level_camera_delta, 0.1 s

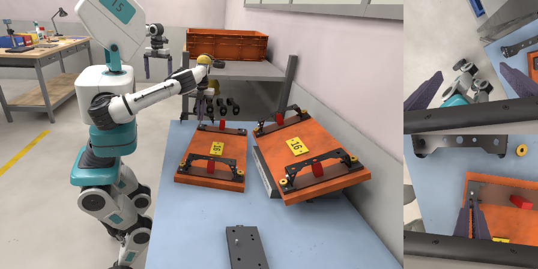R 15 544 1202, 0 100 0, 98 0 -19, 6. L -234 388 1393, 0 100 0, 95 0 -31, 128. Base. Camera 1497, 2 47 88, 100 -4 0

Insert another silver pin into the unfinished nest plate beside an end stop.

R500514500500500500494
